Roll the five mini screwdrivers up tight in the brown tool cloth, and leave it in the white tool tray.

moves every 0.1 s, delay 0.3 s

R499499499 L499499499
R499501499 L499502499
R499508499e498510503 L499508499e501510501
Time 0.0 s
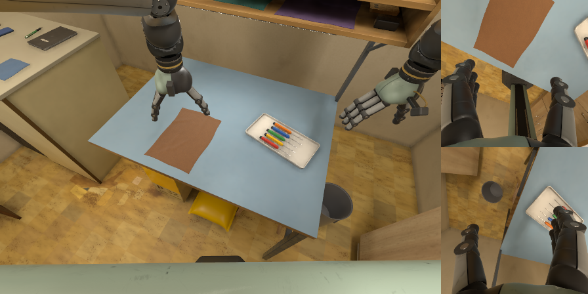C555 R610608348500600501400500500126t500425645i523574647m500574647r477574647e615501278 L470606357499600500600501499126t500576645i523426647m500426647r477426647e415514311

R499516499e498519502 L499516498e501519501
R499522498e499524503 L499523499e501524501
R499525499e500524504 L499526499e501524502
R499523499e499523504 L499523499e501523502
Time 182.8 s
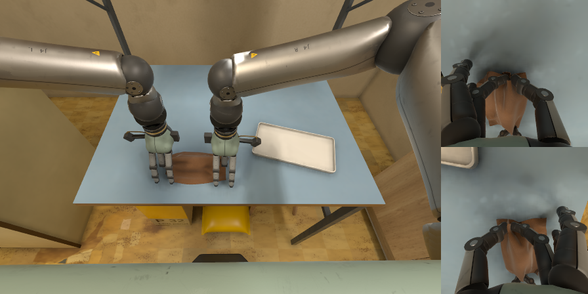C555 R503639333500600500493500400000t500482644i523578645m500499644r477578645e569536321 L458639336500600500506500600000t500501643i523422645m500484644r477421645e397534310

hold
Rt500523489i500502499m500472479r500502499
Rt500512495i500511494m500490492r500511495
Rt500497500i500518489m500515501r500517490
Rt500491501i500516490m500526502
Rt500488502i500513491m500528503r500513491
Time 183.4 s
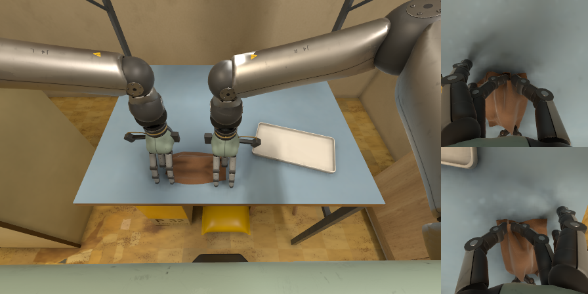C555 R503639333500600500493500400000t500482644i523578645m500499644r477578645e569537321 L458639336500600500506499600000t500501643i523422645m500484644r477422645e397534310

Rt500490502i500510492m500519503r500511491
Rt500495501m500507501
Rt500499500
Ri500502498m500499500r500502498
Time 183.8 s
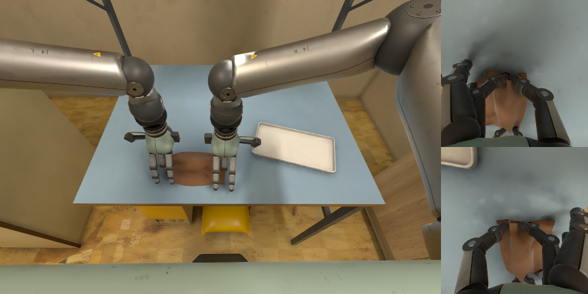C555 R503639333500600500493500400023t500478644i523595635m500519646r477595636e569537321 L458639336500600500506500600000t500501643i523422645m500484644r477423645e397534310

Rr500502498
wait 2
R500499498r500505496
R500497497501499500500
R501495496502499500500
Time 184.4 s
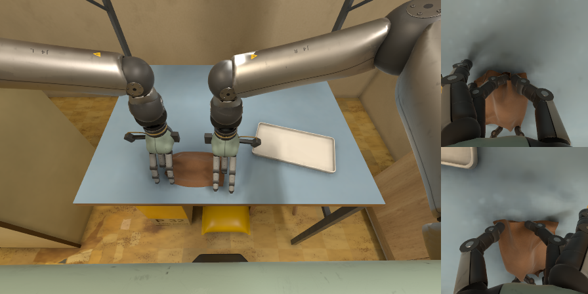C555 R503639333500600500493500400034t500473645i523602629m500525647r477597634e569537321 L458639336500600500506500600000t500501643i523422645m500484644r477423645e397534310

R501494496502499500500
R501494496502499500500r500502498
R500495496502500500500
R500495496503500500500
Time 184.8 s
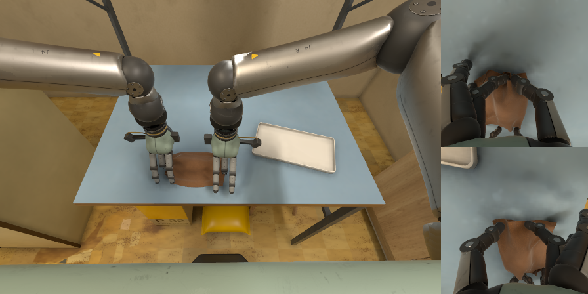C555 R503638332500600501494501400034t500473645i523602629m500525647r477601631e569536321 L458639336500600500506500600000t500501643i523422645m500484644r477423645e397534310

R500496497504500500500r500502498
R501497497504500500500r500503497
hold
hold
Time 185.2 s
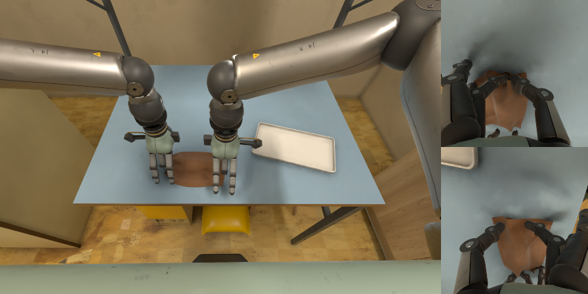C555 R503636331500600505495505400034t500473645i523602629m500525647r477600631e570535321 L458639336500600500506500600000t500501643i523422645m500484644r477423645e397534310

hold
R500502499500502500500
R499504500499505500500
R499504500499506500500
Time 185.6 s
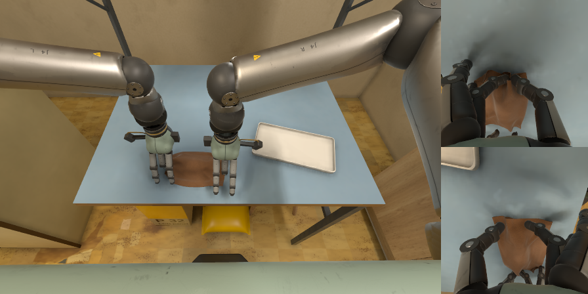C555 R503635331501600508495508400034t500473645i523602629m500525647r477601631e570534321 L458639336500600500506500600000t500501643i523422645m500484644r477423645e397535310

R499504500499505500500
R500504500500503500500
R501504499
R501504498
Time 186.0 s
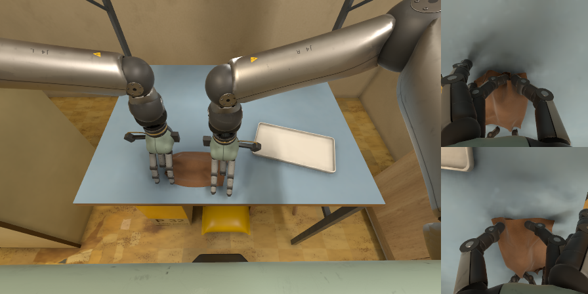C555 R503637331501600507488507401034t500473645i523602629m500525647r477601631e569535321 L458639336500600500506500600000t500501643i523422645m500484644r477423645e397535310

R500503499
R500501499
hold
hold
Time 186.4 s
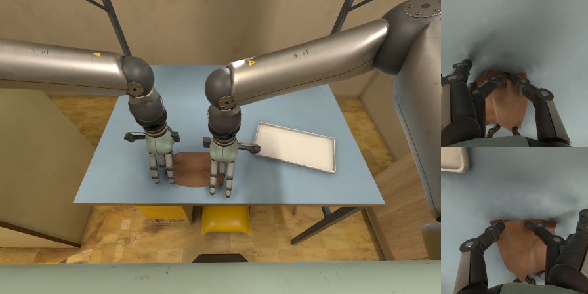C555 R503639331501600507486507401034t500473645i523602629m500525647r477601631e568537321 L458639336500600500506499600000t500501643i523422645m500484644r477423645e397534310

hold
R501501499
hold
R501501500
hold
R500502500
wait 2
Rm500501501
R501502500498500501500
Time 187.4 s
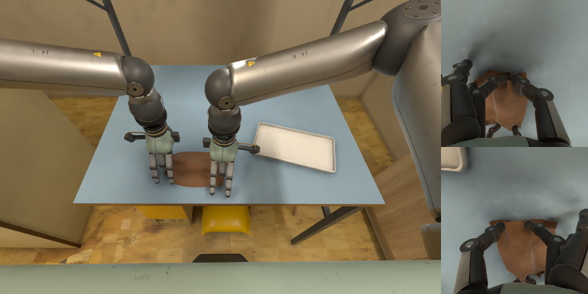C555 R502640331501600506487506401034t500473645i523602629m500525646r477601631e568537322 L458639336500600501506499600000t500501643i523422645m500484644r477423645e397535310

R501502500496500501500
hold
hold
Rm500501501
hold
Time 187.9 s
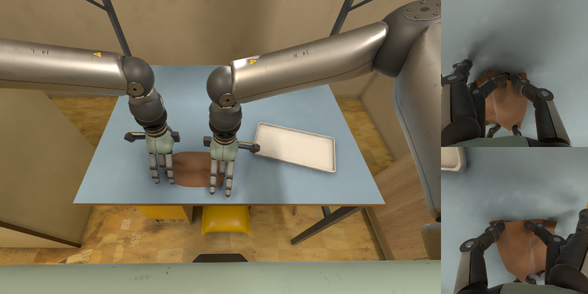C555 R502640331500600503487503401034t500474645i523602629m500525646r477601631e569538322 L458640336500600500506500600000t500501643i523422645m500484644r477423645e397535310

hold
Rt500503500m500498500r500502498
Rt500504500m500496500
hold
Rt500504500m500496500
Rt500504500m500496500
R501502499t500504500m500496500
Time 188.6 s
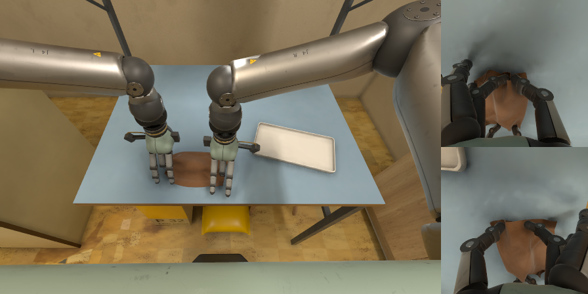C555 R502640331500600503487503401032t500475645i523602629m500524646r477600631e569538322 L458639336500600501506499600000t500501643i523422645m500484644r477423645e397535310

Rt500505500m500496500
Rm500496500
Rt500505500m500496500
Rt500505500
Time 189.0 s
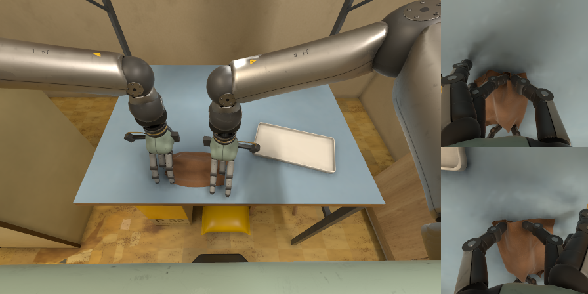C555 R502640331500600503486503401025t500478645i523602629m500520646r477600632e569538321 L458639336500600501506499600000t500501643i523422645m500484644r477423645e397535310

Rt500501500m500496501
Rt500499500m500496501
Rm500496500
R501502498m500495500
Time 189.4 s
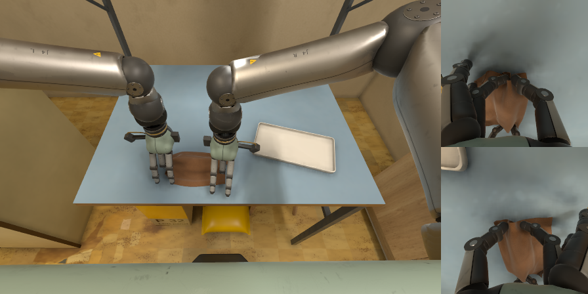C555 R502640332500600503486503401018t500481645i523602629m500516646r477600632e569538321 L458639336500600500506499600000t500501643i523422645m500484644r477423645e397535310

Rm500495500
R501501499m500495500
Rm500495500
R501502499m500495500
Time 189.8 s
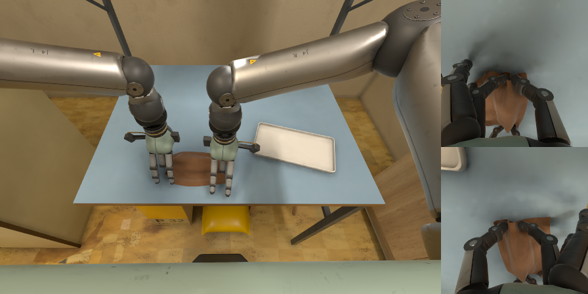C555 R502640331500600503486503401016t500479645i523602629m500513647r477600632e569538322 L458639336500600501506499600000t500501643i523422645m500484644r477423645e397535310

Rm500495500
Rm500495500
Rm500495500
hold
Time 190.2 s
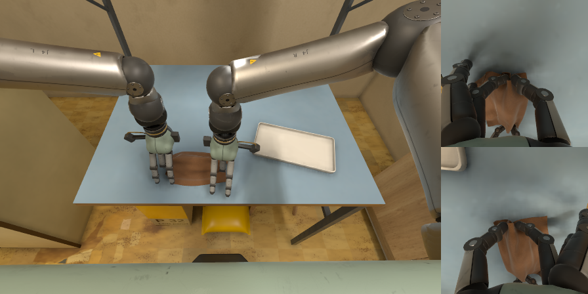C555 R502640331500600503486503401011t500479645i523602629m500508647r477600632e569538321 L458639336500600500506500600000t500501643i523422645m500484644r477423645e397535310

Rt500511496i500498502m500485492r500501499
Rt500521492i500496503m500473482r500498501
Rt500528487i500494505m500466473r500495504
Ri500494505m500468475r500494505
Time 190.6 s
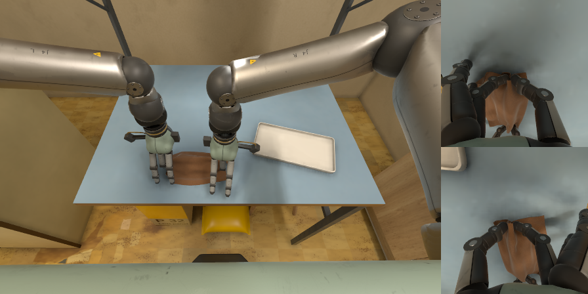C555 R502640331500600503486503401006t500479645i523602629m500503647r477600632e569538322 L458639336500600501506499600000t500501643i523422645m500484644r477423645e397535310

Ri500494505r500495503
Ri500493505r500497502
Ri500493504r500498502
Ri500493504r500494503
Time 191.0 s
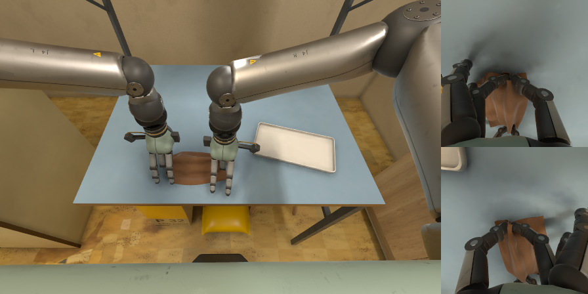C555 R502640331500600503486503401000t500483644i523597633m500499645r477593637e569538321 L458639336500600500506500600000t500501643i523422645m500484644r477423645e397535310

Ri500493504r500496503
R501499499499499500500i500494503r500499501 L500498499
R501496499499497500500i500495503 L500495500500499501500
R501493500499496500500i500495503 L500493501
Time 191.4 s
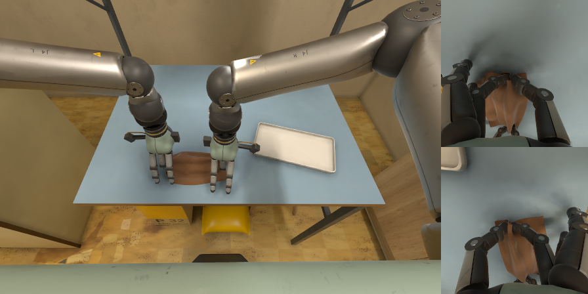C555 R502640331500600503486503401000t500483644i523590638m500499645r477591639e569538321 L458639336500600500506499600000t500501643i523422645m500484644r477423645e397535310

R502492501499496500500 L500492501500498500500
R502492501499496500500i500496502 L500492500
R501492500499496500500i500496502 L500493500500498500500
R501491500499496500500 L500493501
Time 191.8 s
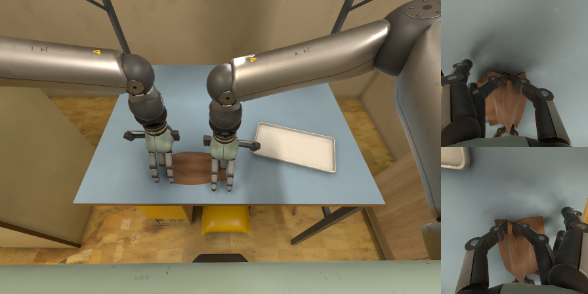C555 R503638331500600502490502401000t500483644i523583642m500499645r477587641e569537321 L458638336499600500505500600000t500501643i523422645m500484644r477423645e397534310

R501491501499496500500 L500492501500499500500
R501493501499497500500 L501494500500499500500
hold
R501499499
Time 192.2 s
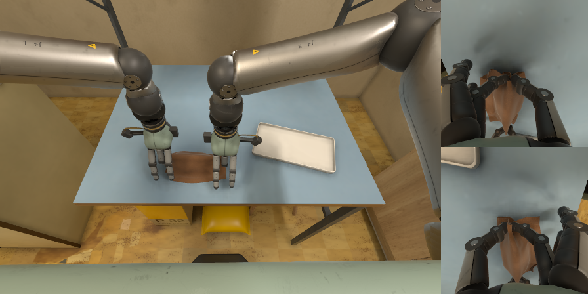C555 R503635332500600500496500400000t500483644i523579644m500499645r477587641e570535321 L457635337500600500502500600000t500501643i523422645m500484644r477423645e397532309

L500499499
hold
R501498499 L500497499
R501494500e499493499 L500494500
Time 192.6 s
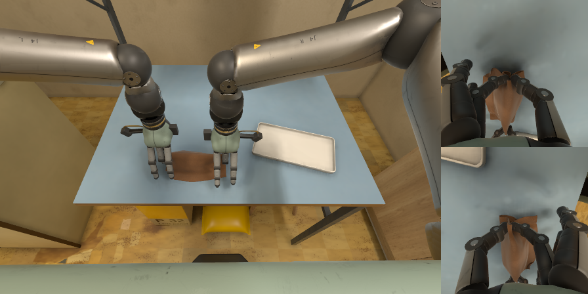C555 R503634333500600499499500400000t500483644i523578645m500499645r477587641e570534320 L457634337500600500502500600000t500501643i523422645m500484644r477423645e397532309

R501491501e499488498 L500492501
R501491501e499486497 L500491501
R501492501e499489497 L500491501
R501491501e501492498 L500492501499499500500
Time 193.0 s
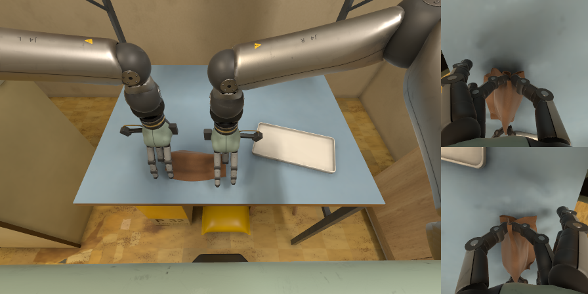C555 R503633332500600499499499400000t500483644i523578645m500499645r477587641e570533320 L457633337500600500502500600000t500501643i523422645m500484644r477423645e397531309

R501492501501500501500 L500493500
hold
R501499499500500500500
hold
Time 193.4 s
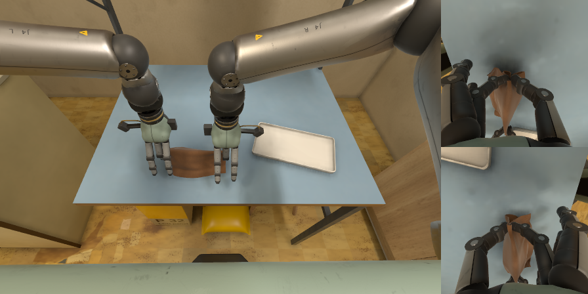C555 R503629333500600500499500400000t500483644i523578645m500499645r477587641e570527319 L457630338500600500501500600000t500501643i523422645m500484644r477423645e396529308

hold
R501494499 L501495500
R501489500 L501492501501500500500
R501487500 L502490501
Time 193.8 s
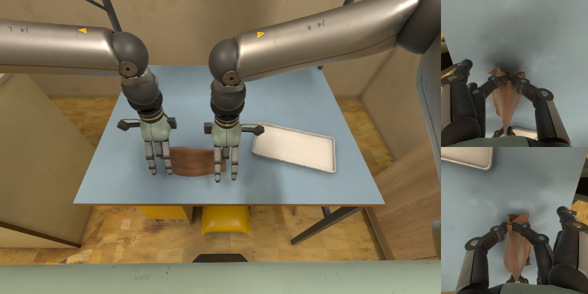C555 R503628334500600500499500400000t500483644i523578645m500499645r477587641e570527319 L457629338500600499501501600000t500501643i523422645m500484644r477423645e396529308

R501488500 L503491501501501500500
R502489500 L505492502
R504489501 L507492502500501500500
R507489501500501500500 L509492502500501500500e510493503
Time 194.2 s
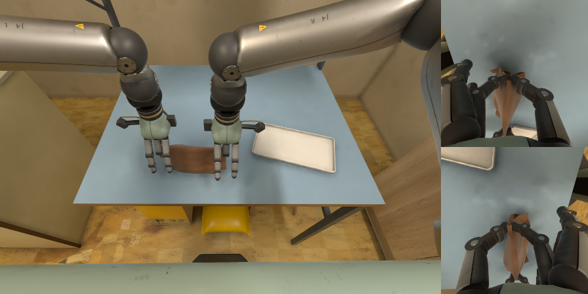C555 R504625334500600500499500400000t500483644i523578645m500499645r477587641e571525318 L457626339500600500501500600000t500501643i523422645m500484644r477423645e396528308

R510489501 L510492502500501500500
R512489501500502500500 L510492502500501500500
R512490501e507489495 L510493502500501500500
R507494500e502489496 L506495501500501500500
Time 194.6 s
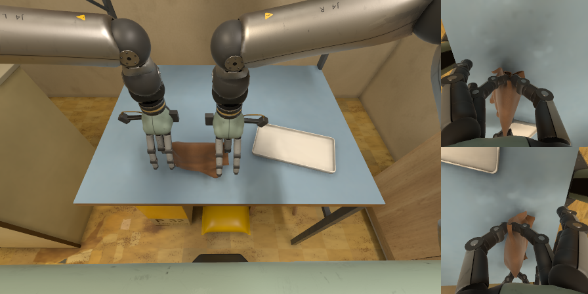C555 R505621335500600500499500400000t500483644i523578645m500499645r477587641e573523317 L459624340500600500502500600000t500501643i523422645m500484644r477423645e399525308

hold
hold
hold
hold
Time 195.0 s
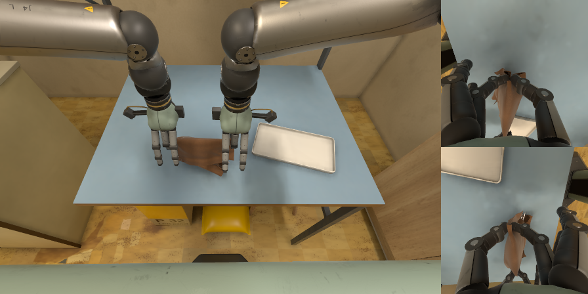C555 R509617336500600500496500400000t500483644i523578645m500499645r477587641e575519315 L463621341500600500504500600000t500501643i523422645m500484644r477423645e402524309

hold
hold
hold
hold
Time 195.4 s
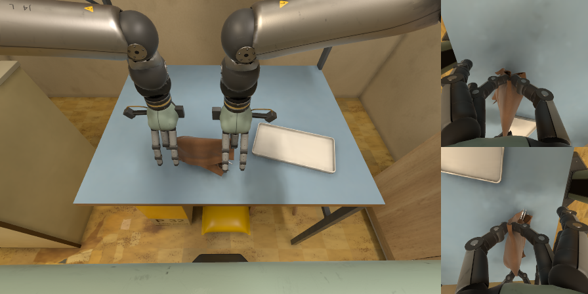C555 R509617336500600500497500400000t500483644i523578645m500499645r477587641e576519315 L463621341500600500504500600000t500501643i523422645m500484644r477423645e402524309

hold
hold
hold
hold
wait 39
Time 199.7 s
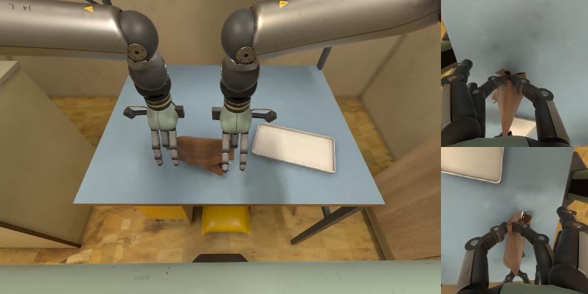C555 R509617336500600500497500400000t500483644i523578645m500499645r477587641e575519315 L463621341500600500504500600000t500501643i523422645m500484644r477423645e402524309

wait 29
R500492499500501500500 L501501499500501497500
R499485499 L501503499500501494500
R497483498500501500500 L500504499500501493500
R497484498e495486494 L500504499500500493500
R497484499e492481492 L501503499500500493500
R496483500e492485494 L502503499500500493500
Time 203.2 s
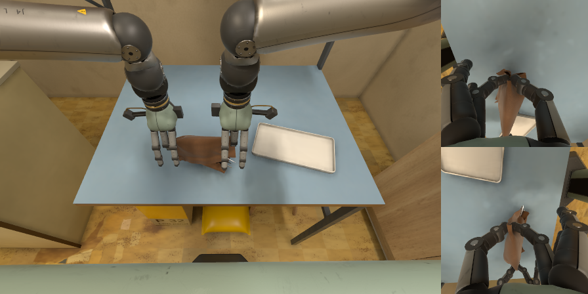C555 R509613335500600500496500400000t500483644i523578645m500499645r477587641e575517314 L464622341505600500505500600000t500501643i523422645m500484644r477423645e399525308

R495484499e493490496 L501504499500500493500
R494485499 L501504499500500493500
R493485500 L501503499500500493500
R492485500 L501503499500500493500
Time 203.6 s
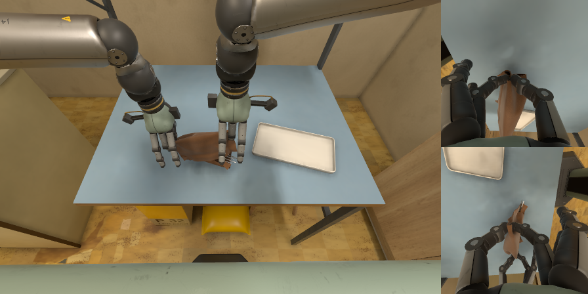C555 R507606336500600500495500400000t500483644i523578645m500499645r477587641e574510312 L464624342516599500505500600000t500501643i523422645m500484644r477423645e393529306

R492486499 L502503499500500493500
R492486499 L502502499500500493500
R491486499e488489495 L502502499500500493500
R491488499e487485492 L502502499500500494500
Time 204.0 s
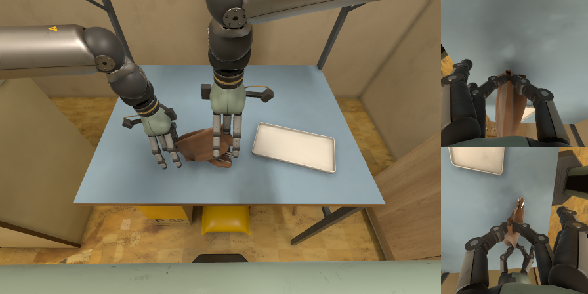C555 R503600336500600500495500400000t500483644i523578645m500499645r477587641e571507310 L465626341526597499505500600000t500501643i523422645m500484644r477423645e387533303

R495492499e491490494 L501501499500500496500
hold
hold
R502499500
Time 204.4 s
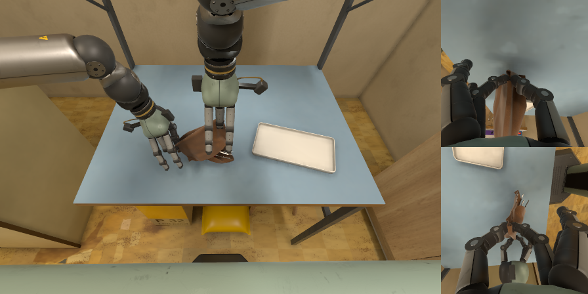C555 R499595336500600500495500400000t500483644i523578645m500499645r477587641e567502308 L466627341535594499505499600000t500501643i523422645m500484644r477423645e383536300

hold
hold
hold
hold
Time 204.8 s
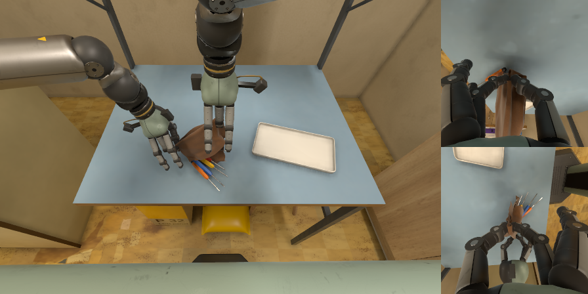C555 R499595336500600500495500400000t500483644i523578645m500499645r477587641e566501307 L466627342536593499505500600000t500501643i523422645m500484644r477423645e382537300

hold
hold
hold
hold
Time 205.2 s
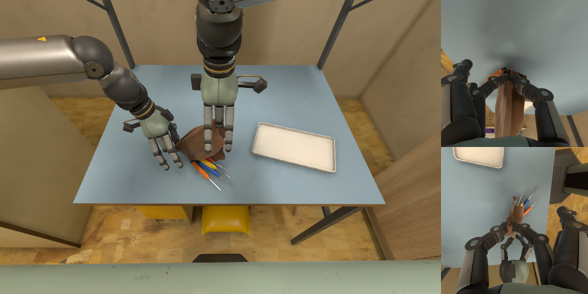C555 R499595336500600500495500400000t500483644i523578645m500499645r477587641e566501307 L466627342536593499505500600000t500501643i523422645m500484644r477423645e382537300

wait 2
R504496503502501500500 L500495501501501502500
R506493509504501500500 L500491504501501503500
R507494514504500500500 L501489505502500503500
R506497518505500500500 L501489506502500504500
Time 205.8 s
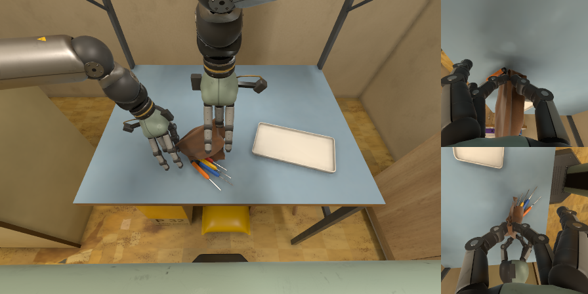C555 R499595336500600500495500400000t500483644i523578645m500499645r477587641e566501307 L466627342535594499505499600000t500501643i523422645m500484644r477423645e382537300

R505500521505500500500 L500491508502500504500
R504502523505500500500 L500492511503500503500
R503503524506500500500 L500494515504500503500
R504503523506500500500 L500495518504500502500
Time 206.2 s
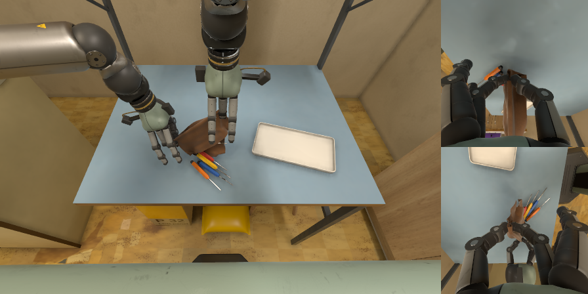C555 R502593343500600507494507400000t500483644i523578645m500499645r477587641e567500307 L465622345530595501506497600000t500501643i523422645m500484644r477423645e385534301

R504504522505500500500 L500496519504500502500
R504506521505500500500 L500496519505500502500
R504507520504500500500 L499496519505499502500e510495506
R504508517503500500500 L499496518504499502500
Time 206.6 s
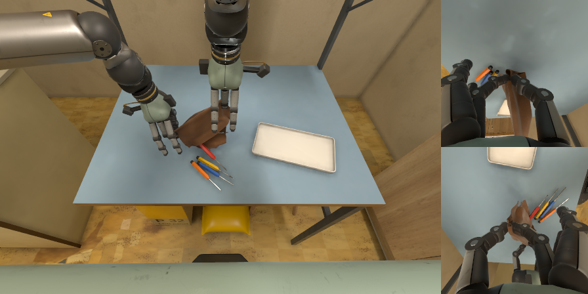C555 R503594353501599513495513401000t500483644i523578645m500499645r477587641e565502307 L465620351527596505506493600000t500501643i523422645m500484644r477423645e388531303

R504510513503500500500 L500497517504500502500
R504512509 L500498517504500503500
R504514501500500500500e498507504 L500498517504499503500
R504516493498500500500 L500499516504499503500
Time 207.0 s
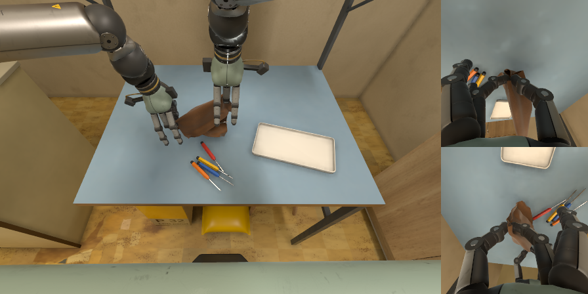C555 R505599363501598519495519402000t500483644i523578645m500499645r477587641e564504309 L464619361524596512505486599000t500501643i523422645m500484644r477423645e391530305

R504518489497500500500 L500500514503500502500
R504518489497500501500 L500501510502500503500t500478486
R504518489497500501500 L499504503499499505500
R504518489496500500500 L499506495496499507500
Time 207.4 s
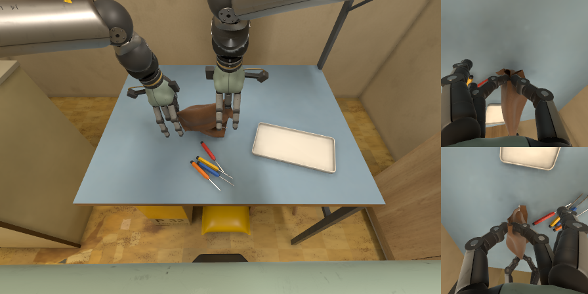C555 R506605363501598518495518402000t500483644i523578645m500499645r477587641e564507311 L464619368520596517505481598000t500501643i523422645m500484644r477423645e395529307

R503517489496500500500 L500508490494499507500
R502516489497500500500 L500509488494499507500
R502514489496500500500 L499509488494499506500
R502511490496500500500 L499507490495499504500
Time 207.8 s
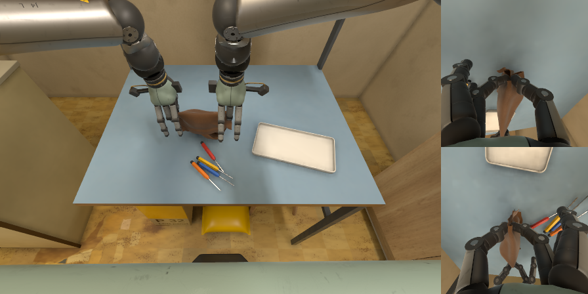C555 R507614359501599512495512401000t500483644i523578645m500499645r477587641e566512313 L463621369512598514506485599000t500502643i523422645m500484644r477423645e400529310

R501511490496500500500 L500507491495500503500
R500511489496500500500 L501508490496500504500
R500511489496500501500 L501508490496500504500
R501510490496500501500 L501506491496500503500
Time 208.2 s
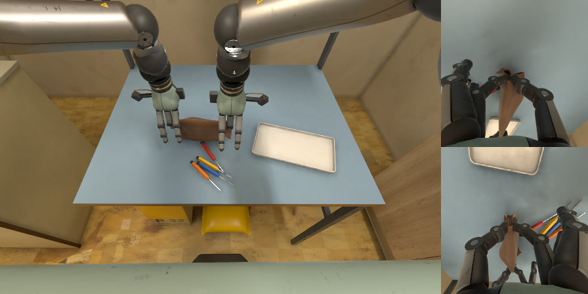C555 R507620354501600507495507400000t500483644i523578645m500499645r477587641e566515315 L462625365505600506505494600000t500501643i523422645m500484644r477423645e406529313

R501505494497500500500 L501503495
R500501497
hold
hold
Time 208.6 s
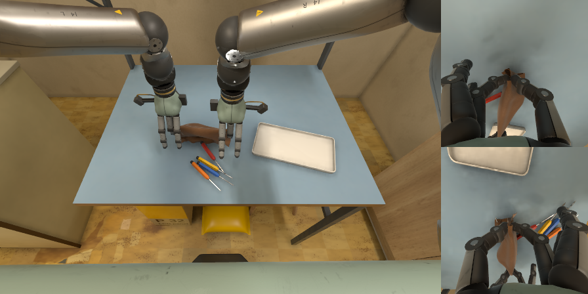C555 R507624350500600501495501400000t500483644i523578645m500499645r477587641e566519316 L462629361500600500506500600000t500501643i523422645m500484644r477423645e410530315

hold
R502503500 L501502496
R502508502 L501505494
R502510503e496505502 L500506493
R502509504 L500505493499500500500
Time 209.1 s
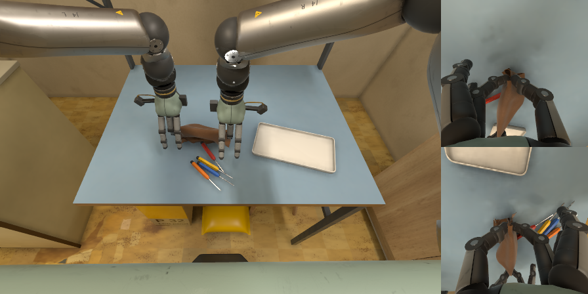C555 R507625350500600500495500400000t500483644i523578645m500499645r477587641e566519317 L462629361500600500506500600000t500501643i523422645m500484644r477423645e410530315

R502508506 L501505493
R501508507 L501505495
R501508508 L501505497
R502507508 L501505498e504501502
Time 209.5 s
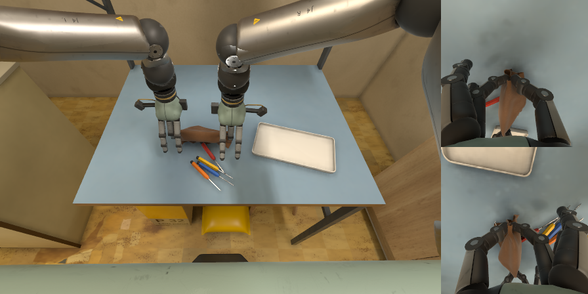C555 R508628352500600500495500400000t500483644i523578645m500499645r477587641e565521317 L462631359500600500506500600000t500501643i523422645m500484644r477423645e409531315

R502507508 L502506500
R502507507 L502506502
R501507507 L502505504
R501506507 L501504505
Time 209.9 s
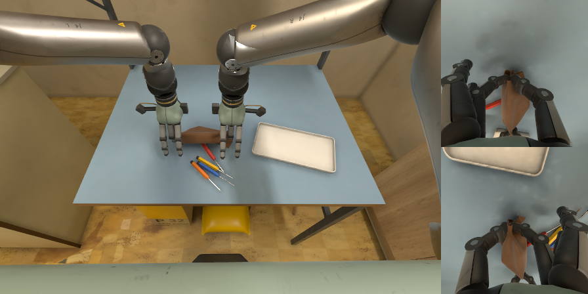C555 R508632356500600500495500400000t500483644i523578645m500499645r477587641e564524318 L463634357500600499506501600000t500501643i523422645m500484644r477423645e409533315

R501505507 L501504505
R501504507 L502504505
R501505507 L502503505
R502505507 L501502505501499500500
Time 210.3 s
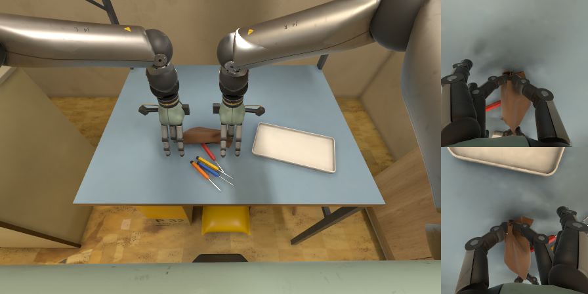C555 R509635359500600500495500400000t500483644i523578645m500499645r477587641e562527319 L463637359500600499506501600000t500501643i523422645m500484644r477423645e411534316

R501503504 L501501502
L501500500
hold
hold
